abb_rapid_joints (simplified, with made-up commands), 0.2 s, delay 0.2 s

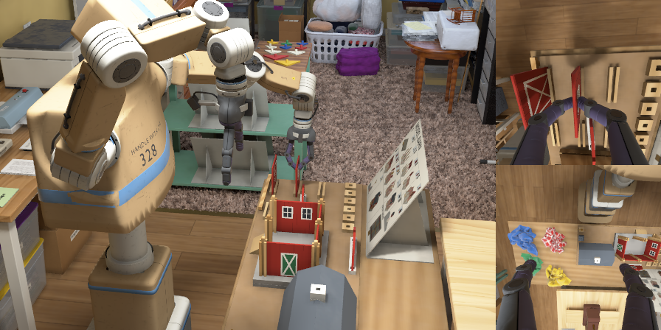R joints 158 18 -126 93 -84 61 57, 336 -233 535, 0 0 -100, 0 100 0, 126, tips 0 -74 146, 0 74 147. L joints 81 42 -132 31 -57 36 -89, 398 585 104, -5 0 -100, 100 1 -5, 0, tips 0 5 145, 0 -10 146. Torso joints 620. Base. Camera 574 -1473 1181, -15 87 -46, 99 16 -1
T_ROB_R: MoveAbsJ [157.9,18.0,-126.3,93.2,-84.3,61.4,56.6], v10, fine, tool0;
T_ROB_R: g_MoveTo 126.1;
T_ROB_R: Set_thumb [0.0,-74.4,146.1];
T_ROB_R: Set_index [0.0,73.6,146.7];
T_ROB_L: MoveAbsJ [81.2,42.4,-132.5,30.9,-57.3,35.6,-88.5], v10, fine, tool0;
T_ROB_L: g_MoveTo 0.0;
T_ROB_L: Set_thumb [0.0,4.7,144.8];
T_ROB_L: Set_index [0.0,-10.4,145.6];
Set_torso [619.7];
Set_base [0.0,0.0,0.0];

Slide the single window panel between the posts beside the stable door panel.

T_ROB_R: MoveAbsJ [157.9,18.0,-126.3,93.3,-84.3,61.3,56.7], v10, fine, tool0;
T_ROB_L: MoveAbsJ [88.7,46.7,-129.8,39.3,-63.8,29.7,-90.3], v200, fine, tool0;
T_ROB_L: Set_thumb [0.0,-15.2,132.6];
T_ROB_L: Set_index [0.0,21.0,126.2];
Set_base [0.2,-0.1,0.0];
